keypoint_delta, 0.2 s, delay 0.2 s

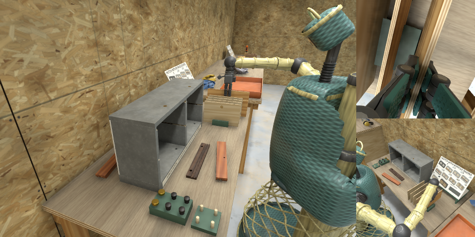R 371 470 1471, 1 100 0, 36 0 93, 6. Base. Camera 632, -1 42 91, 100 1 0

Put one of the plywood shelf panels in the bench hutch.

R500458500502500505498500495
